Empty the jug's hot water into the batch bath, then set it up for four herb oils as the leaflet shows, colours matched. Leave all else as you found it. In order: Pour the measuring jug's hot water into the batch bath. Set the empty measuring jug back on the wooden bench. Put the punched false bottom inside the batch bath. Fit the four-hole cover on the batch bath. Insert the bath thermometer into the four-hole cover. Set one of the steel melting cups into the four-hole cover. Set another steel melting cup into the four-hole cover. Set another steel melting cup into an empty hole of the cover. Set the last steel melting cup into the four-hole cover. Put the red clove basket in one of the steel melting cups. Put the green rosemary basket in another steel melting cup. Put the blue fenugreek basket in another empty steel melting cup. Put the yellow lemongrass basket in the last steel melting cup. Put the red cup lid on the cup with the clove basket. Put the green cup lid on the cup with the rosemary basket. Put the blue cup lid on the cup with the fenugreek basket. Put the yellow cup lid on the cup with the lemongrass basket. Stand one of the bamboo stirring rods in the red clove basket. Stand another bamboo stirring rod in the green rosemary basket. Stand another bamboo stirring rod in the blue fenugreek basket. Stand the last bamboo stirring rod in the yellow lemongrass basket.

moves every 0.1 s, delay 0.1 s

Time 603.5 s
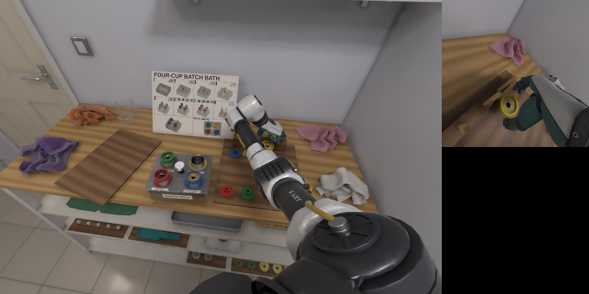C544 R555651411500600500599500513067t515506624i524588625m506588625r490540566l478539560e538604327 E463545

R500508498501500500500t499500500i499500500m500499500r500500501l500501500
R499502498t500499500i500499500m500499500
hold
Rt500504500i500495500m500495500
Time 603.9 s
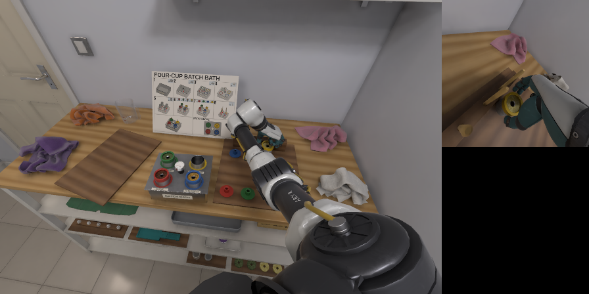C544 R555655411500600500599500513061t515510624i523586625m506585625r490540566l479539559e537605326 E463545

R500498498m500495500l500499500
Ri500495500m500495500
Rt500504500i500495500m500495500
Rt500504500i500495500m500495500
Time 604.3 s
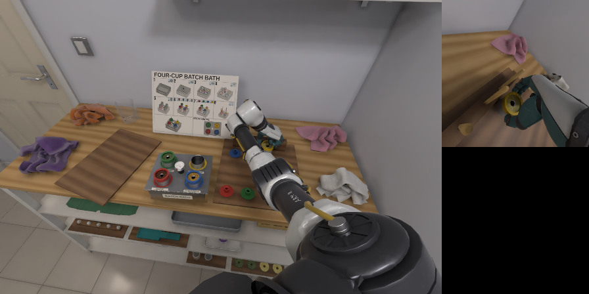C544 R555655411500600500599500513052t515513624i524580626m506580625r490540566l479539560e537605326 E463545

Rt500504500i500495500m500495500
Ri500499500m500499500r500500499
Rt501511499i500496500m500497499r500500497l500501498
Rt501518497i499494499m500494498l501500497
